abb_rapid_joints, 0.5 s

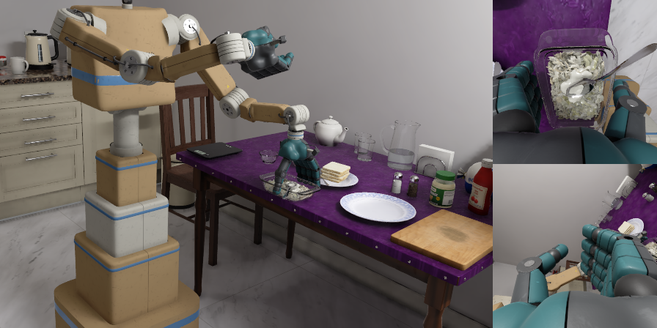R joints 75 3 42 -83 90 -92, 610 181 563, -30 95 -11, 40 2 -92, 26, tips 0 -28 180, 43 24 184, 14 24 184, -14 24 184, -43 24 184. L joints 22 28 77 -153 95 -90, 535 415 49, 6 1 -100, 0 -100 -1, 154, tips 0 92 181, 43 -88 184, 14 -88 184, -14 -88 184, -43 -88 184. Torso joints 583. Camera 1826 -1061 765, -69 65 -32, 67 74 6
T_ROB_R: MoveAbsJ [74.6,2.8,41.7,-82.7,90.3,-91.6], vmax, fine, tool0;
T_ROB_R: g_MoveTo 26.1;
T_ROB_R: Set_thumb [0.0,-27.6,180.5];
T_ROB_R: Set_index [42.7,24.3,183.6];
T_ROB_R: Set_middle [14.2,24.3,183.6];
T_ROB_R: Set_ring [-14.2,24.3,183.6];
T_ROB_R: Set_little [-42.7,24.3,183.6];
T_ROB_L: MoveAbsJ [21.6,27.9,76.8,-153.1,94.7,-89.9], vmax, fine, tool0;
T_ROB_L: g_MoveTo 154.0;
T_ROB_L: Set_thumb [0.0,91.6,180.9];
T_ROB_L: Set_index [42.7,-88.2,184.1];
T_ROB_L: Set_middle [14.2,-88.2,184.1];
T_ROB_L: Set_ring [-14.2,-88.2,184.1];
T_ROB_L: Set_little [-42.7,-88.2,184.1];
Set_torso [583.1];

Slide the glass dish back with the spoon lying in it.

T_ROB_R: g_MoveTo 25.8;
T_ROB_R: Set_thumb [0.0,-27.7,180.3];
T_ROB_R: Set_index [42.7,24.4,183.5];
T_ROB_R: Set_middle [14.2,24.4,183.5];
T_ROB_R: Set_ring [-14.2,25.5,183.6];
T_ROB_R: Set_little [-42.7,24.4,183.5];
T_ROB_L: g_MoveTo 148.3;
T_ROB_L: Set_thumb [0.0,93.8,180.0];
T_ROB_L: Set_index [42.7,-79.8,183.6];
T_ROB_L: Set_middle [14.2,-79.8,183.6];
T_ROB_L: Set_ring [-14.2,-79.8,183.6];
T_ROB_L: Set_little [-42.7,-79.8,183.6];
